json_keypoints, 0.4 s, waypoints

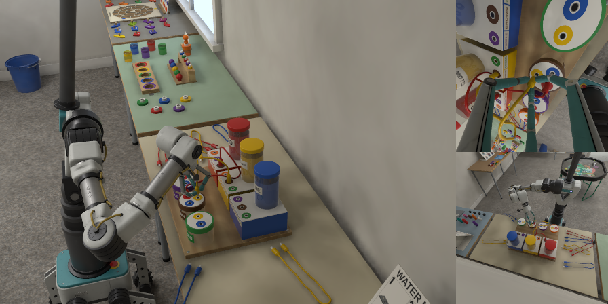R 429 -281 138, 28 29 -91, -94 27 -20, 12, tips 0 -12 197, 11 7 198, -11 4 197. Base. Camera 163 -1726 1224, 22 81 -54, 96 -28 -3
{"arm": {"points": [395.1, -316.0, 247.5, 444.0, -285.3, 141.1, 414.0, -276.6, 134.6], "thumb": [0.0, -11.7, 197.0], "index": [11.4, 7.5, 197.8], "middle": [-10.9, 3.8, 197.2]}, "base": [0.0, 0.0, 0.000]}

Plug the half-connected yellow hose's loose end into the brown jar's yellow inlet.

{"arm": {"points": [394.4, -315.6, 236.7, 448.2, -286.3, 131.4, 408.1, -274.7, 122.7], "thumb": [0.0, 10.4, 188.2], "index": [-17.2, -10.2, 183.3], "middle": [19.2, -10.5, 183.2]}, "base": [0.0, -0.1, 0.000]}
